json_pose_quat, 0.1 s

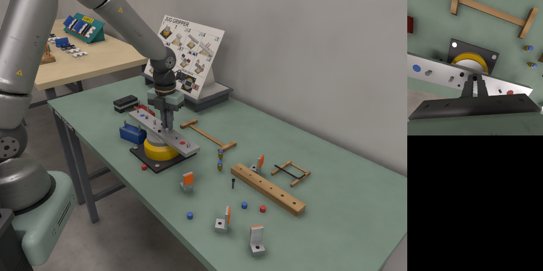R 361 -330 915, 0 0 -100, -44 -90 0, 9. Base. Camera -528 -466 1433, 85 2 -53, 2 -100 0
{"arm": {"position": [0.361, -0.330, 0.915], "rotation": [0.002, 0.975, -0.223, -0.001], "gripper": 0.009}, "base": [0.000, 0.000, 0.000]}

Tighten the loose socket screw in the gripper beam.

{"arm": {"position": [0.362, -0.329, 0.915], "rotation": [0.001, 0.886, -0.464, -0.002], "gripper": 0.000}}
